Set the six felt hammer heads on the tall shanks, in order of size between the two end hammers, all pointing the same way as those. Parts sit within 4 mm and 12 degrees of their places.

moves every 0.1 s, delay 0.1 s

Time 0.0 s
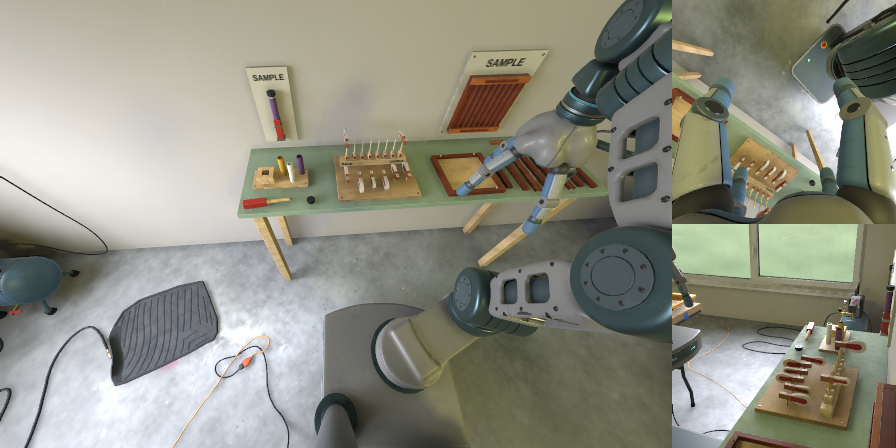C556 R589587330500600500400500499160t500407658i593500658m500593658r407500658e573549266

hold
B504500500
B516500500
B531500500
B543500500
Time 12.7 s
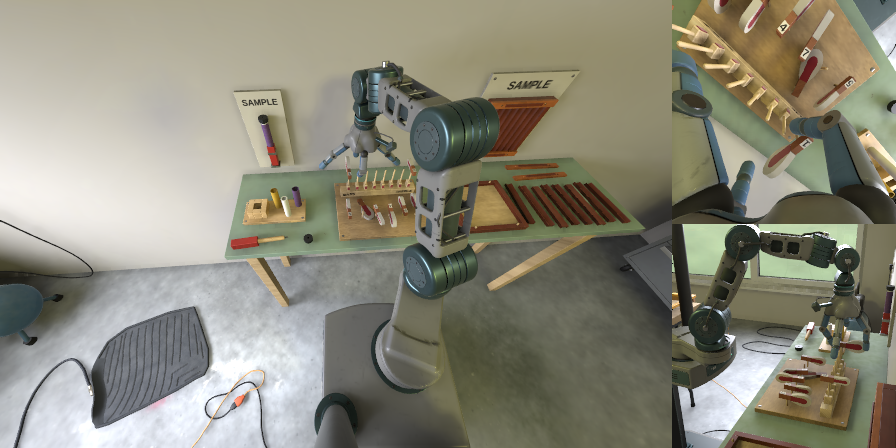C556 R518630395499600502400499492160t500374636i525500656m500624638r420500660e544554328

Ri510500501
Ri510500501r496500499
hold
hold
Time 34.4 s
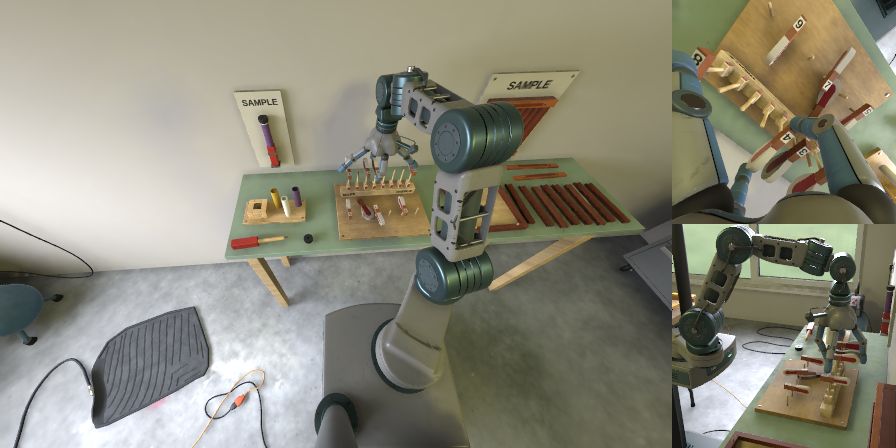C556 R534634395500600499400500492160t500374636i524500661m500624638r418500659e553555327

hold
Ri508500500r499500501
Ri506500499r502500502
Ri506500499r504500503
Ri505500500r503500502
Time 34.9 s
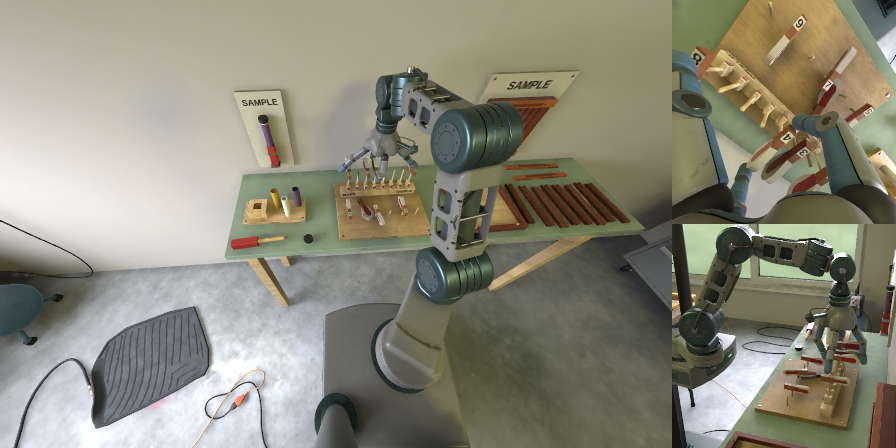C556 R534634395500600500400500492160t500374636i529500661m500624638r417500660e553555327

Ri502500501r500500501
Ri500500501r495500499
Rr490500497
hold
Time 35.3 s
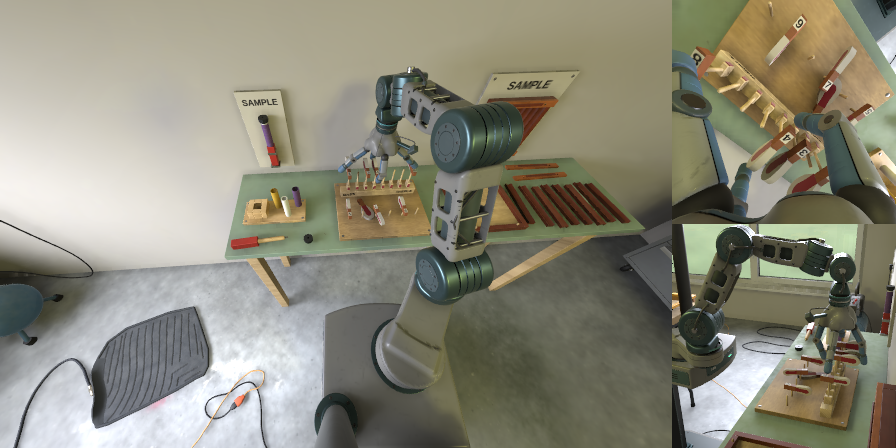C556 R534634395500600500400500492160t500374636i532500661m500624638r415500660e553555327

Ri500500499r497500498
Ri503500499r500500499
Ri504500499
Ri503500498r501500499
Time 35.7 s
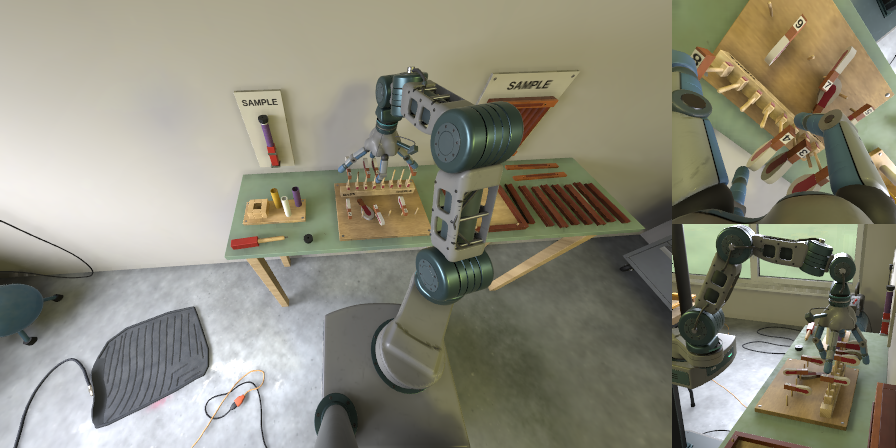C556 R534634395500600500400500492160t500374636i533500660m500624638r410500658e553555327

Ri501500498r501500500
R500496500i499500498
R500487500i498500498
R497478495
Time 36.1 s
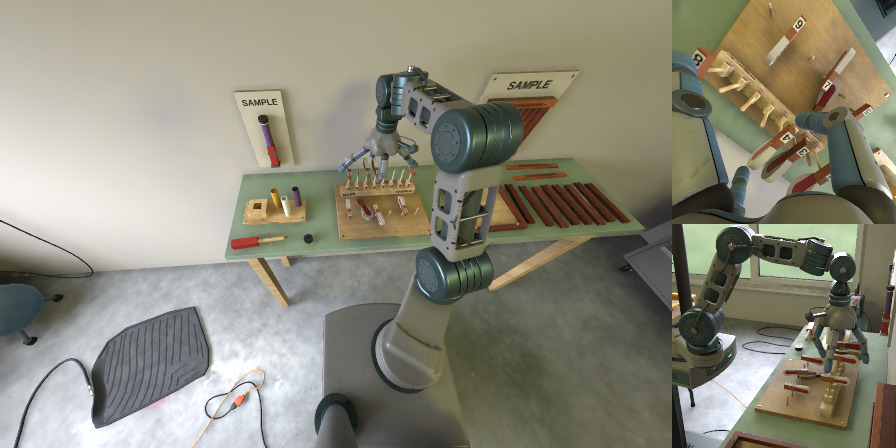C556 R534633395500600499400500492160t500374636i534500658m500624638r411500658e553555327

R491472487
R483477476
R476488465
R471497458
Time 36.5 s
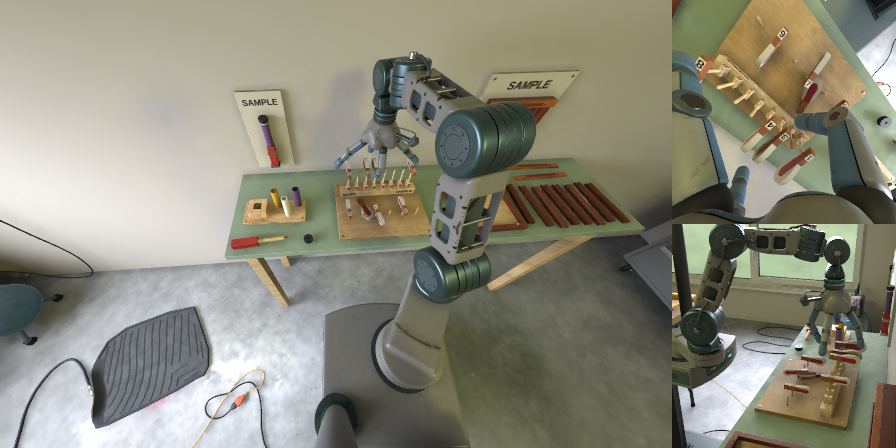C556 R529623388500600500400500492160t500374636i532500657m500624638r411500658e553552322

R470500456499500500500
R469502456498500500500
R470506457
R475517463498500500500
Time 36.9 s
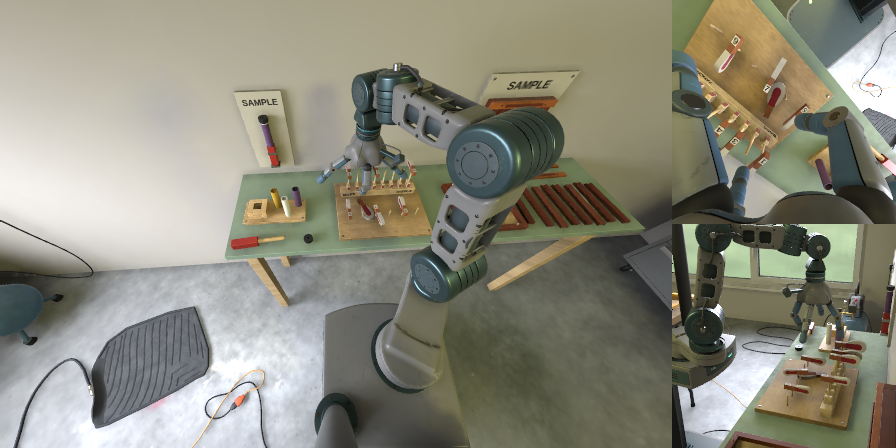C556 R515624368501600499400501492160t500374636i532500657m500624638r411500658e553548308

R483534475
R491545490
R497547503
R499541508
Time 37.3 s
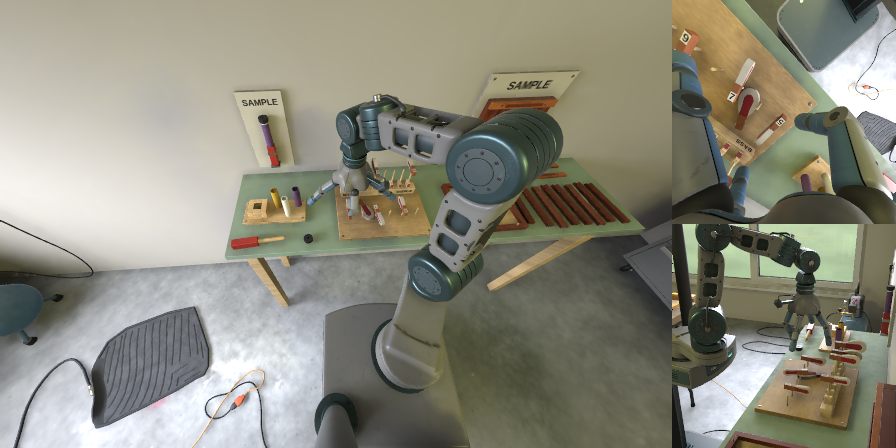C556 R511640362501600498400501492160t500374636i532500657m500624638r411500658e550548310

R500535507
R500526504
R501517501
R501509500
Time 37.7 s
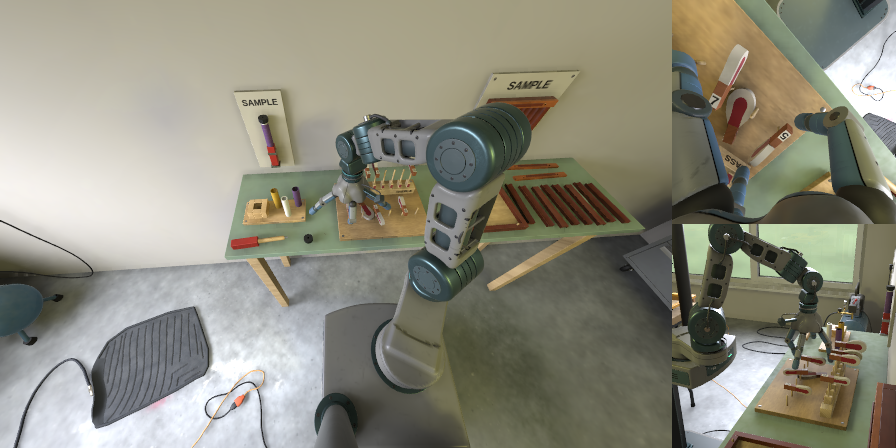C556 R511652364501600498400500492160t500374636i532500657m500624638r411500658e547550315

R500504500
hold
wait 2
Ri494500501r504500500
Rr508500502
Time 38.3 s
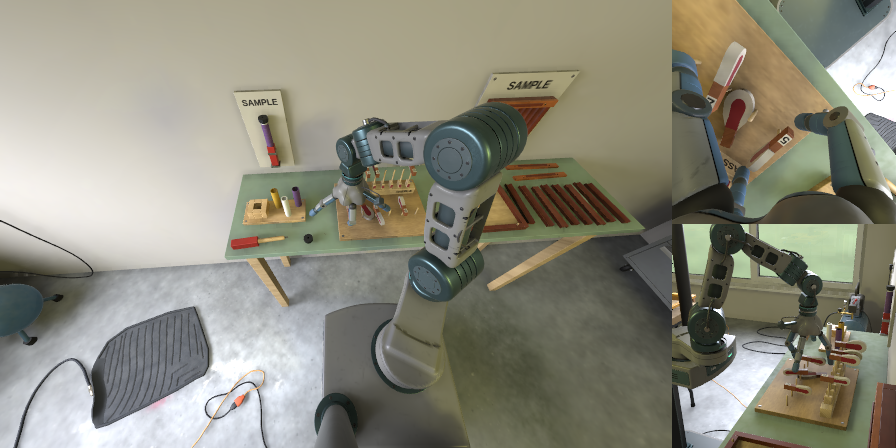C556 R511653364500600498400500492160t500374636i532500657m500624638r411500658e546550315

Ri494500501r508500502
Ri494500501r508500502
Ri494500501r506500501
Ri492500500r506500501
